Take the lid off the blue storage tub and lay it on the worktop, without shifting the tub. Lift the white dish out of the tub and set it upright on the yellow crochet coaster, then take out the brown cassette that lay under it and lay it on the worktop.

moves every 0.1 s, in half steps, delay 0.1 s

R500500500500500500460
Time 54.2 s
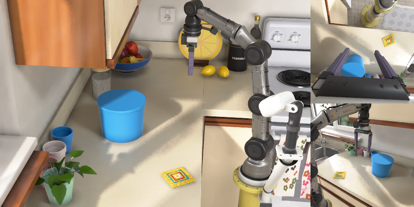C528 R534694678500600500489500401080e589660638

R493508499506498500460
R480518498516496501460
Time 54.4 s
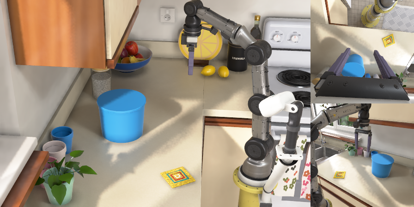C528 R534694678500600501489501401067e589660638

R467528496526494502470
R460534495531494505500
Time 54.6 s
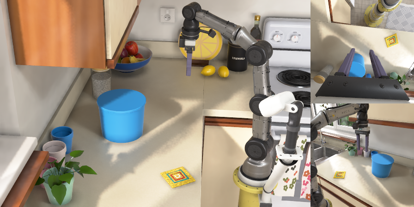C528 R530698677499599511491511401031e590659636

R457538495534494505500
R456536494535492504500
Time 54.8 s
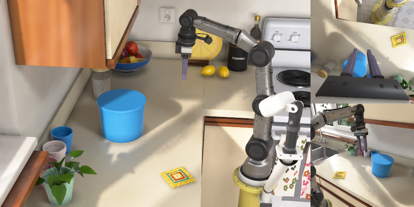C528 R527701677497598521493520402030e591659635

R456536494535492504500
R456536494534492505500
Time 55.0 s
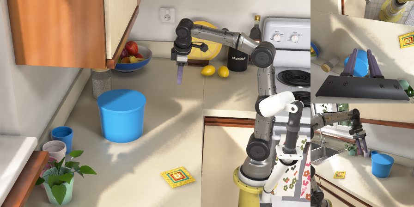C528 R522705676496594534496534406030e592659633

R456536494534492505500
R455536492534492505500
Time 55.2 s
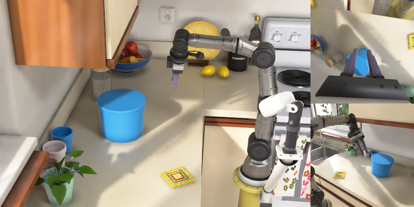C528 R517709676493589546498546411030e593660632

R455536492533492504500
R456534494533492504500
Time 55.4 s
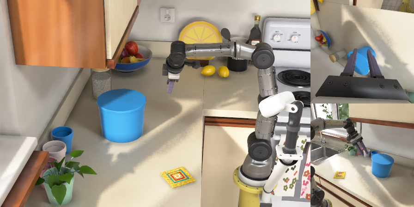C528 R512713675490582557499557418030e591660632

R456534494534492505500
R456534491535492504500
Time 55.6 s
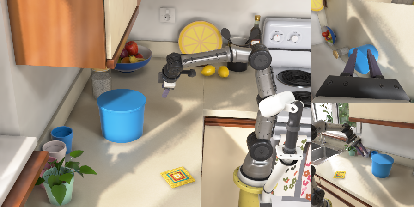C528 R507717674487574566501567426030e588661631

R456534491535492504500
R456532491534492505500
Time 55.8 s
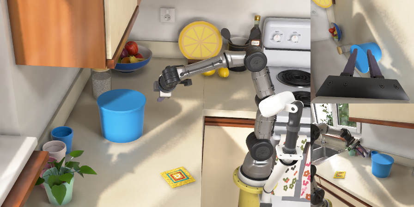C528 R501721673483561577502579438030e581663630

R455532490534492505500
R455532490533492504500
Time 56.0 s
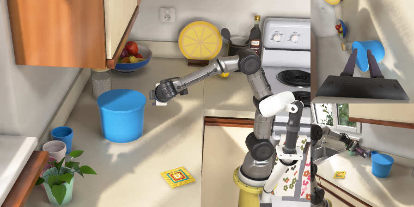C528 R497724672481553583502584446030e578664629

R456532491534492502500
R456532488535492504500
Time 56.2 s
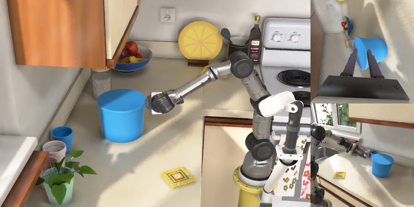C528 R492728671478542588503590457030e572666627

R456532488534492505500
R456532488534492505500
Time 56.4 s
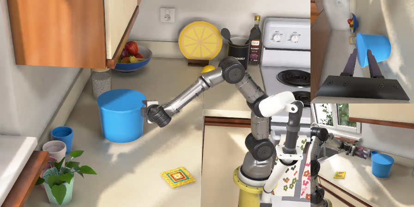C528 R487731669475529592502595470030e564670624

R457530487533494504500
R462526488531494502500
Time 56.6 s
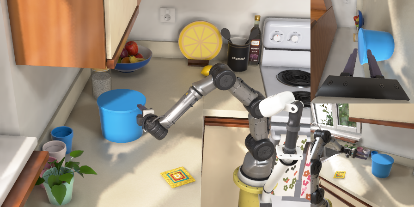C528 R482735668472517594501598483030e556675622

R470520491526494502500
R479516493517496503500
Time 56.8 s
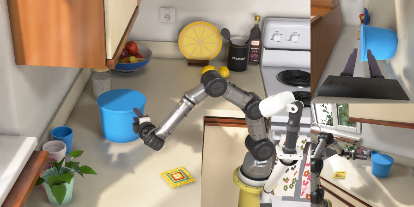C528 R478737667470506595501600494030e549681619

R487508496509498503500
R496504499503498500500
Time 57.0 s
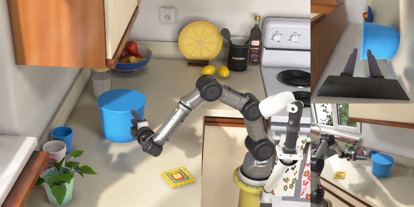C528 R476739666468500595500600500030e544685618

hold
R500500500
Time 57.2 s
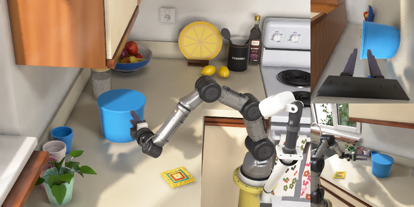C528 R476739666468500595500600500030e544685618

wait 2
R499500504
R492502520
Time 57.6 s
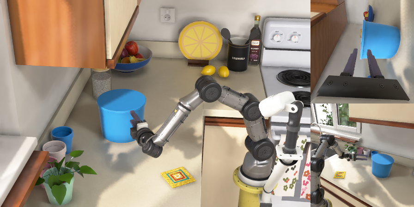C528 R476739666468500595500600500030e544685618

R485502536
R487502540
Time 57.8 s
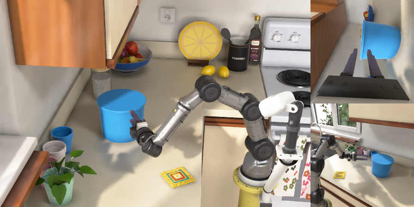C528 R475739668468500595500600500030e544685619

R488502536
R491500527
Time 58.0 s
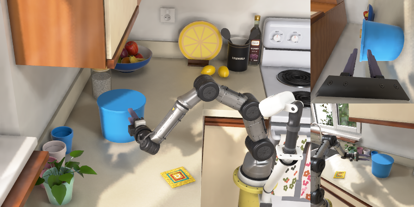C528 R474739672468500595500600500030e543686621

R495500517
R497500509
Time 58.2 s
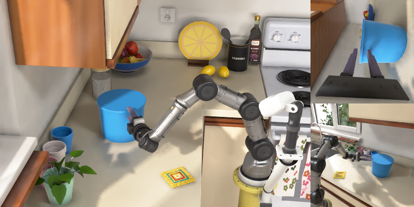C528 R473739676468500595500600500030e542686623

hold
hold
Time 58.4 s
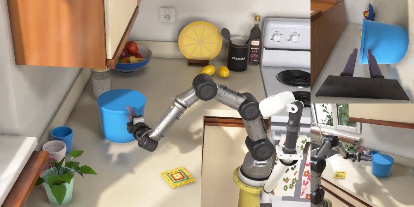C528 R472739677468500595500600500030e542686624

R500500500500500500470
hold
